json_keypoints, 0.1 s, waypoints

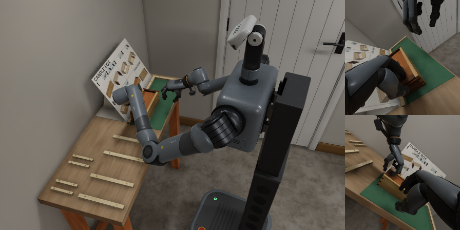R 458 -142 137, 25 5 -97, 95 16 26, 34, tips 17 22 123, 26 72 125, 6 72 125, -13 40 66. L 594 -38 85, -1 -3 -100, -17 99 -3, 28, tips 16 -24 124, 26 -69 125, 6 -69 124, -13 -40 63. Base. Camera -102 900 1162, 33 -64 -70, -90 -44 -3
{"right": {"points": [427.8, -147.2, 253.0, 432.3, -145.8, 130.2, 483.4, -137.4, 143.8], "thumb": [16.8, 21.7, 123.5], "index": [25.8, 71.6, 124.8], "middle": [5.6, 71.9, 125.0], "ring": [-13.1, 40.4, 66.4]}, "left": {"points": [595.2, -34.4, 204.6, 589.8, -14.5, 84.0, 597.9, -62.1, 85.4], "thumb": [16.4, -24.0, 123.5], "index": [25.5, -69.2, 124.5], "middle": [5.6, -68.5, 124.5], "ring": [-13.2, -40.2, 63.2]}, "base": [0.0, 0.0, 0.000]}

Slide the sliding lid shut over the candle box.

{"right": {"points": [428.0, -147.0, 252.9, 432.5, -145.6, 130.1, 483.8, -137.1, 143.8], "thumb": [16.8, 21.1, 123.9], "index": [26.1, 71.5, 124.8], "middle": [5.6, 71.8, 125.0], "ring": [-13.2, 40.4, 66.1]}, "left": {"points": [594.5, -32.7, 230.7, 589.0, -12.4, 110.0, 597.3, -60.9, 111.5], "thumb": [16.5, -23.3, 123.4], "index": [25.7, -69.2, 124.5], "ring": [-13.2, -40.2, 66.0]}, "base": [-0.1, 0.0, -0.001]}
